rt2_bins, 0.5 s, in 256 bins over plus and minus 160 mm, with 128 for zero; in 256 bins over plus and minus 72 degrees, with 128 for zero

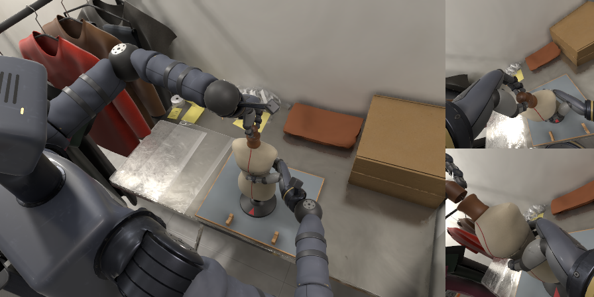R 494 -102 231, -19 97 -17, 98 19 0, 70, tips 15 4 124, 21 89 125, 4 88 125, -13 87 121, -28 106 101. L 500 -101 403, 1 -3 -100, -96 -27 0, 21, tips 15 -27 124, 24 -62 126, 6 -63 125, -10 -43 56, -22 -42 51. Base. Camera 44 -444 1005, 45 47 -76, 59 -79 -14

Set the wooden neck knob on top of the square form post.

0 128 128 128 128 128 128 108 128 128 128 128 128 128 128 128 128 128 128 128 128 128 128 128 128 128 129 128 128 239 128 128 128 128 128 128 128 128 128 128 128 128 128 128 128 128 128 128
